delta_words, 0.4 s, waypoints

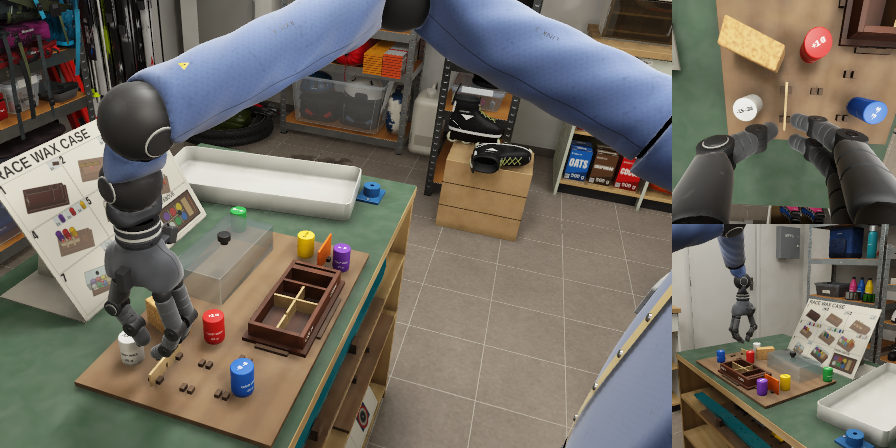R -240 593 645, 0 100 1, 95 1 -32, 14, tips 0 -19 176, 15 17 178, -15 17 178. Camera 687, 3 51 86, 100 -6 0

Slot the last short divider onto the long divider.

R down 46 near 2 tipaway 0 open 1t500500500i500501500m500501500
